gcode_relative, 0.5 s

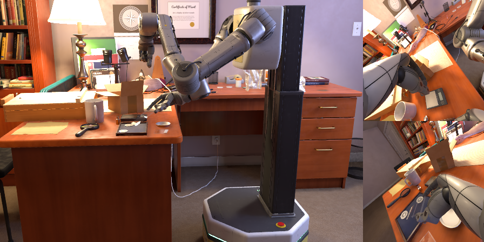R 536 163 848, 77 43 -47, 46 -88 -5, 33, tips 13 16 134, 16 82 135, 7 48 67, -11 47 60. L 552 13 1019, 0 0 -100, -17 98 0, 0, tips 19 -43 122, 20 -56 124, 7 -47 73, -11 -45 66. Camera 516 1695 1186, -7 -97 -25, -100 7 0

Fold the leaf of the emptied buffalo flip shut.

T1 G91 G1 X-51.3 Y-47.2 Z16.7 A6.9 B-15.2 C-9.2 S17.8
T1 M100 (thumb) -1.0 0.0 -0.1
T1 M100 (index) 1.0 0.3 0.1
